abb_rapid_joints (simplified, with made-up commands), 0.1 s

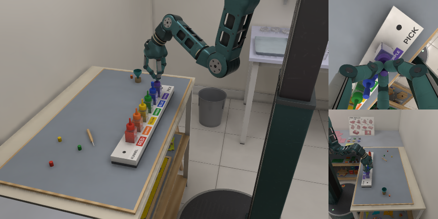R joints 26 2 114 20 -82 150, 418 -123 138, -1 -1 -100, -99 -13 1, 5, tips 0 -8 150, 9 5 150, -12 7 151. Torso joints 791. Base. Camera -29 949 706, 30 -79 -54, -93 -36 -1
MoveAbsJ [25.7,2.3,113.7,20.5,-81.7,149.7], v10, fine, tool0;
g_MoveTo 4.9;
Set_thumb [0.0,-8.2,150.4];
Set_index [9.1,5.2,150.0];
Set_middle [-11.7,6.8,151.0];
Set_torso [790.7];
Set_base [0.0,0.0,0.0];

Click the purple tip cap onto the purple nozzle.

MoveAbsJ [25.6,2.2,114.5,20.4,-82.3,150.0], v40, fine, tool0;
g_MoveTo 20.5;
Set_thumb [-1.0,13.5,136.1];
Set_index [-18.9,-10.0,128.2];
Set_middle [19.5,-11.4,126.8];
